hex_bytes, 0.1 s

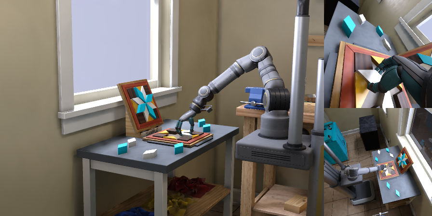R 118 487 2087, -1 100 -1, -96 -1 -27, 35, tips 13 15 105, 18 62 105, 3 62 105. Base. Camera 527, 0 17 99, 100 -1 0

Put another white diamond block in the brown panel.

80180181180080080098880B7BE8088018198077FF814808800800800
